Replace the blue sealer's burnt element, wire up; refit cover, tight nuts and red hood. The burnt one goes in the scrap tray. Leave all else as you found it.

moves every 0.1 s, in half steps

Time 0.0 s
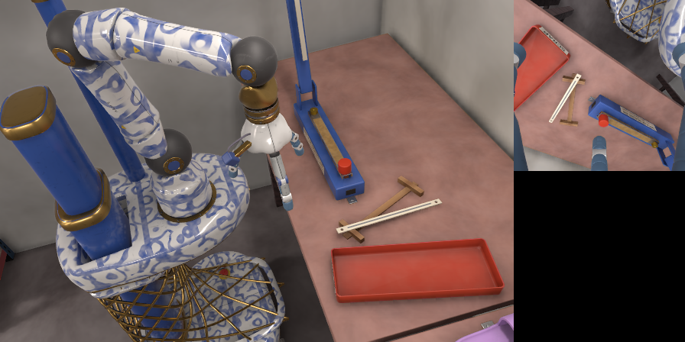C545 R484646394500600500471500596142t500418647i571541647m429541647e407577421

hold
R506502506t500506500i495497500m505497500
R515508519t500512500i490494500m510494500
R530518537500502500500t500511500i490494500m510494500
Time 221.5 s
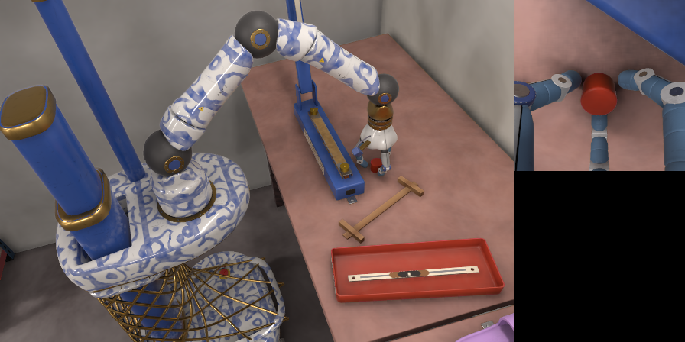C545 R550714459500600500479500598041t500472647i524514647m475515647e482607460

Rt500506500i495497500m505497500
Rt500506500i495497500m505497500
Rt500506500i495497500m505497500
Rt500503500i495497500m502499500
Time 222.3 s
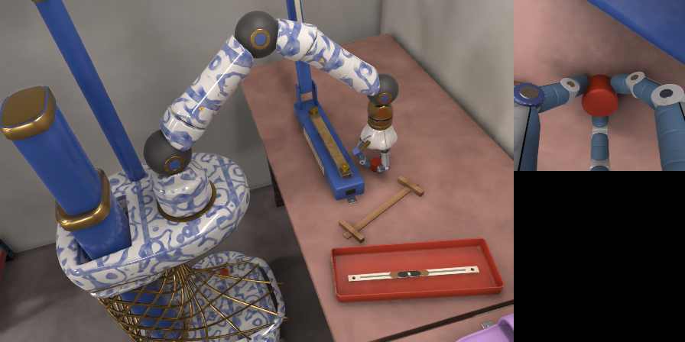C545 R550714459500600500479500598027t500480646i518510646m481513646e482607460

hold
Rm538476468
Rm538475468
hold
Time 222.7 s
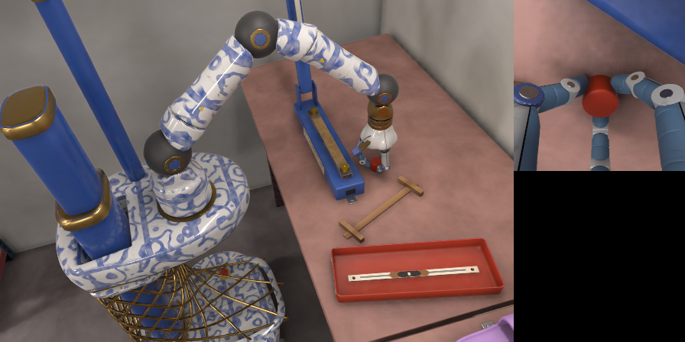C545 R550714459500600500479500598027t500480646i518511646m481513646e482607460

R500498500
R500484500
R500466500
R500438500
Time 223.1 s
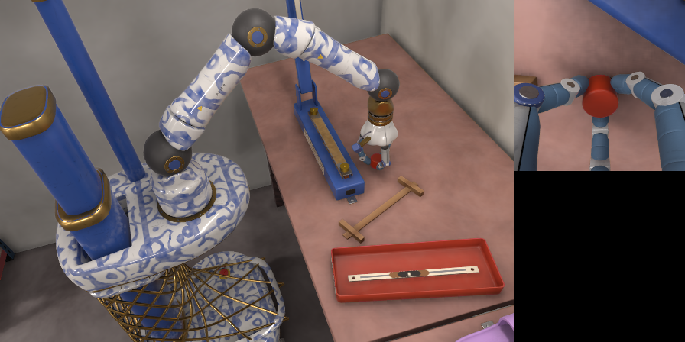C545 R550710459500600500479500598027t500480646i518511646m481513646e481605459

R499416499e470468498
R490404493
R473408487
R445434469
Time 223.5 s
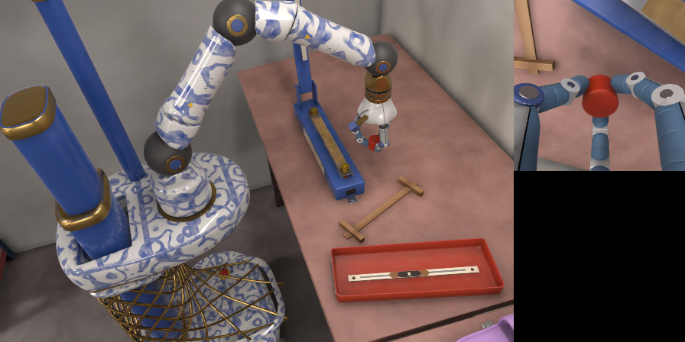C545 R546690456501600500479500598027t500480646i518511646m480513646e473596457

R423466458
R413488453
R417498455t500530481i462479468m538474468
R441508468499500501500
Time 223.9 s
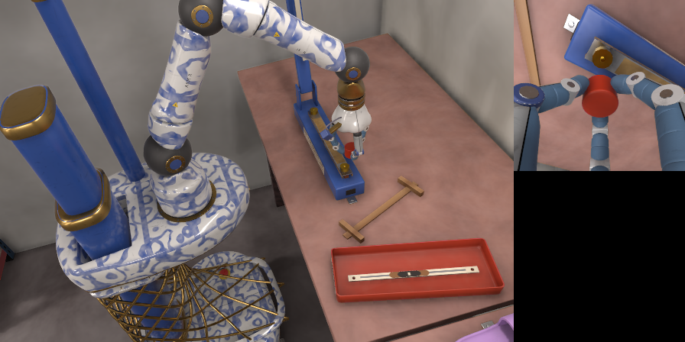C545 R529688447501600501479500598027t500480646i518511646m480512646e459585450

R466514480
R486510491
hold
hold
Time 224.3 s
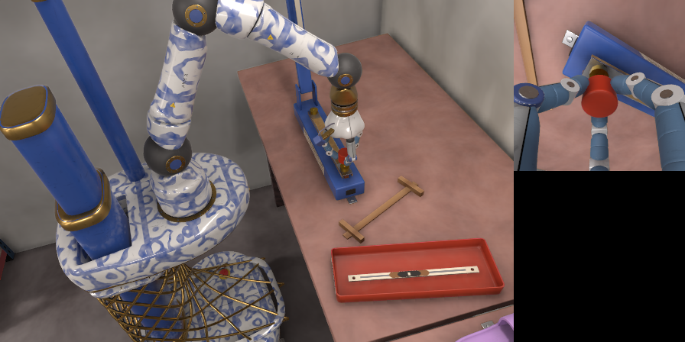C545 R526690445500600500479500598027t500480646i517511646m480512646e457584449

hold
R499510499
R497520497
R500526497
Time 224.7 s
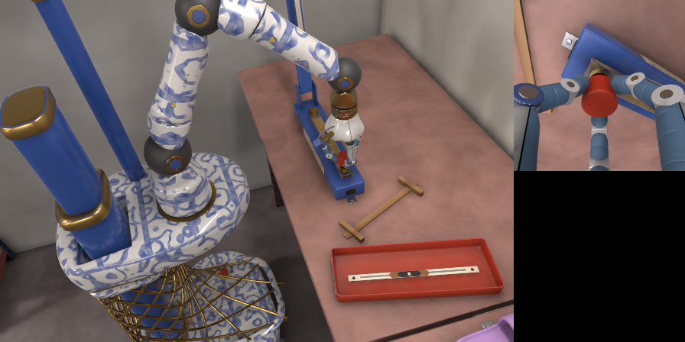C545 R526692445500600500479500598027t500480646i517511646m480512646e458584449

R500526500
R500526500
R500524500e511508512
R500520500
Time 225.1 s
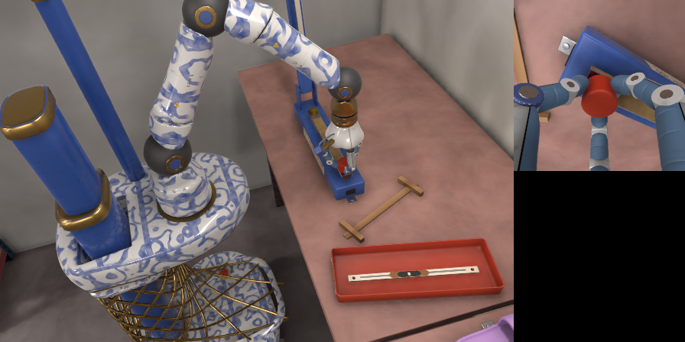C545 R526698445500600500479500598027t500480646i517511646m480512646e461586451

R500514500
R500512500
R500518500
hold
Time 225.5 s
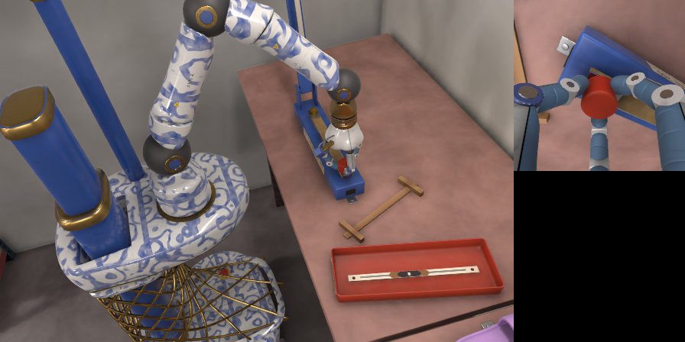C545 R526699445501600500479500598027t500480645i517511645m480511646e461587451

Rt500531480i464478469m539478468
hold
R500516500
hold
R500518500
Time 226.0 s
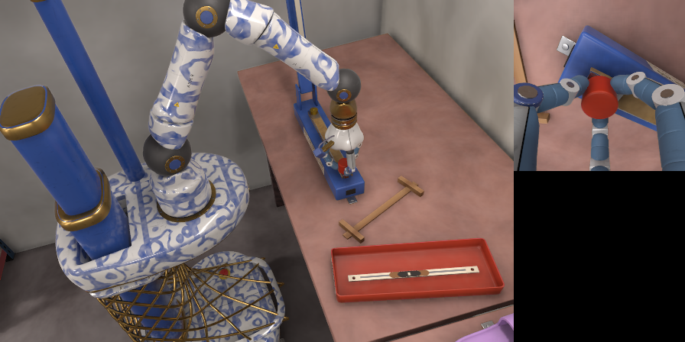C545 R526699445501600500479500598027t500480645i518511645m480512645e461587451

R500522500
R500524500
R499526501
R499526501
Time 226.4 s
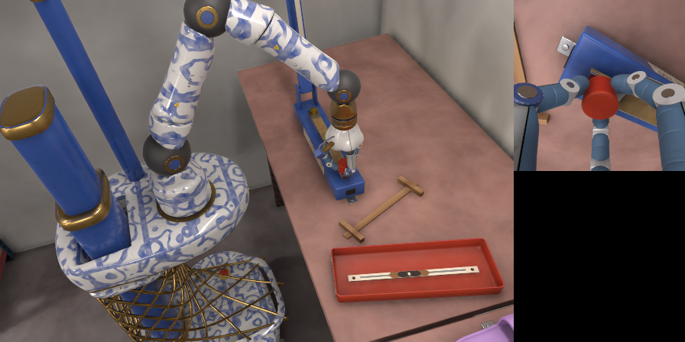C545 R526699445501600500479500598026t500480645i518510645m481513645e462587451

R500528500
R500528500
Ri463478470m537476470
R499528501
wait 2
R499520501
R499510501
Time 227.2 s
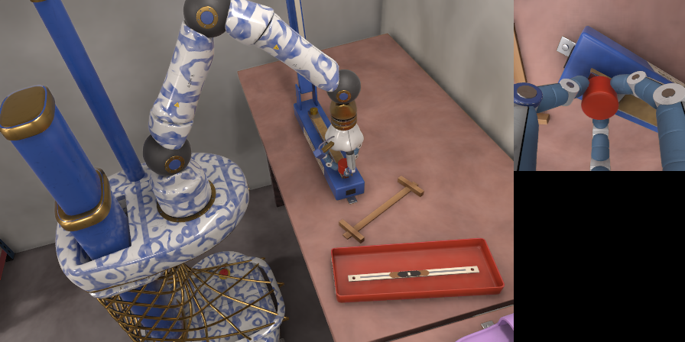C545 R526699445501600500479500598026t500480645i518510645m481513645e462587451

R500502500
R500496500
R500496500
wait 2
Rt500517492i478488488m522487488
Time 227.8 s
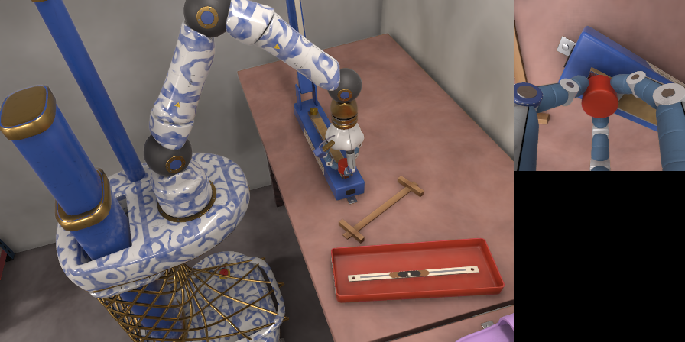C545 R526699445500600500479500598027t500480645i518510645m481513645e461587451

Rt500500499i499500500m501500500
Rt500499500i501500500m499500500
Rt500499500i501500500m499500500
Rt500499499i501500499m499500499
Rt500498499i501501499m499501499
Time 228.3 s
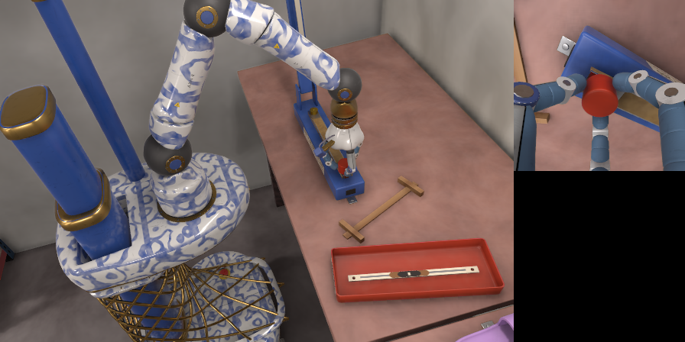C545 R526698445500600500479500598033t500477645i521512646m478514646e461587451

Rt500490500i508505500m492504500
Rt500489502i509506501m491504501
Rm493503501
Rt500496501
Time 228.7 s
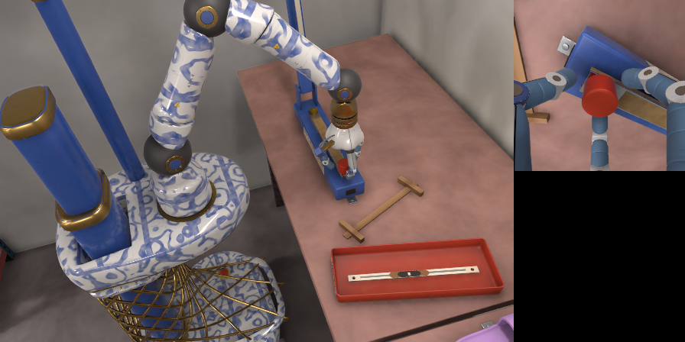C545 R526698445500600500479500598053t500466647i529517646m470518646e461587451

Ri502501500
Rt500499500
R500492500
R500476500
R497450500
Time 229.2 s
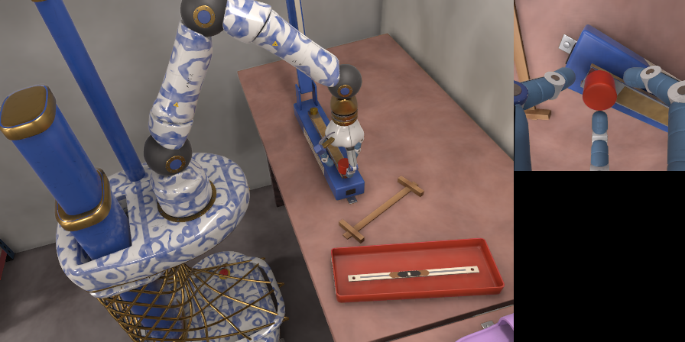C545 R526695445500600500479500598055t500465647i530518646m470518646e460586451

R496424499
R482410495
R455412491
R434422486
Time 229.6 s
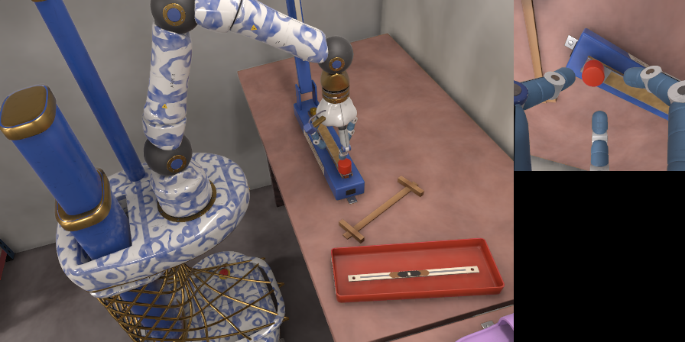C545 R520676444501600500479500598055t500465647i531518646m470518646e448580445

R425432483
R434446486
R451464489
R472480494
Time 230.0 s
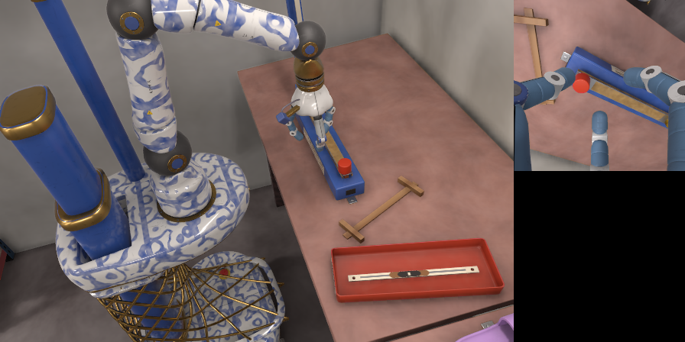C545 R507666441501600500479500598055t500465647i531518646m470518646e432575436

R489492497
hold
hold
hold
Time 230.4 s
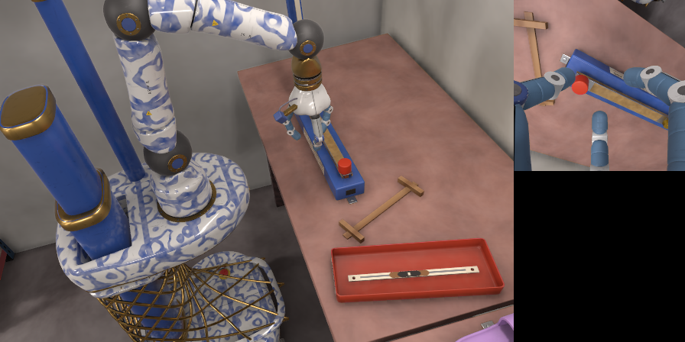C545 R506666441500600500479500598055t500465647i531518646m470518646e430575435

hold
hold
hold
hold
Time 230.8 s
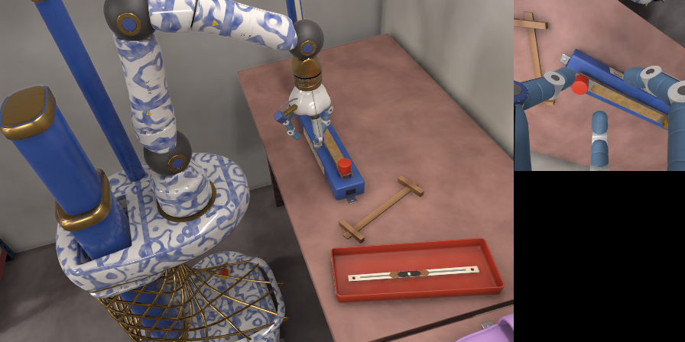C545 R506666441500600500479500598055t500465647i531518646m470518646e430575435

hold
hold
hold
hold
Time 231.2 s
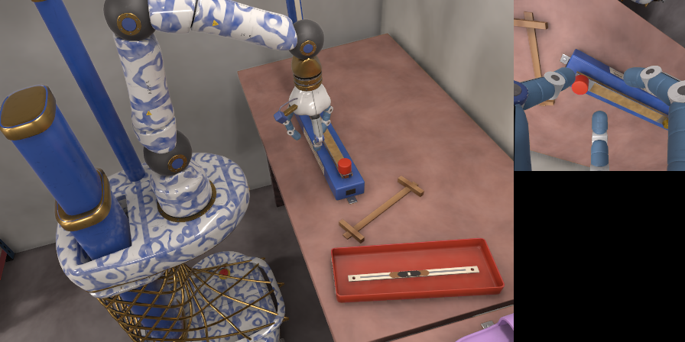C545 R506666441500600500479500598055t500465647i531518646m470518646e430575435

done
